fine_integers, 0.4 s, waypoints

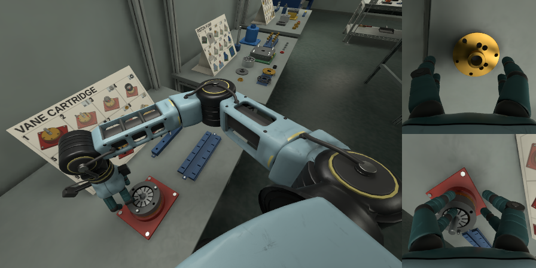R 392 48 94, -1 0 -100, 100 -10 -1, 46, tips 18 -31 131, 19 31 131, -19 31 131, -19 -30 131. L 304 534 48, 1 0 -100, 70 -72 0, 112, tips 18 66 131, 19 -66 132, -19 -66 132, -19 66 131. Base. Camera 115 -43 573, 53 -38 -76, -58 -81 0
39167,4835,9421,-23247,-21056,40,4578,1842,-3101,13104,1857,3097,13126,-1857,3058,13100,-1857,-3047,13061,30440,53445,4777,29076,11810,78,11170,1845,6563,13136,1857,-6649,13172,-1857,-6607,13155,-1857,6643,13126,0,0,0

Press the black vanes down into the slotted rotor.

39094,4337,9144,-23263,-21060,7,4569,1841,-3176,13083,1857,3111,13098,-1857,3072,13142,-1857,-3143,13154,30499,53460,4737,29083,11813,68,11170,1852,6568,13132,1857,-6700,13150,-1857,-6604,13158,-1857,6635,13132,-1,-1,-1
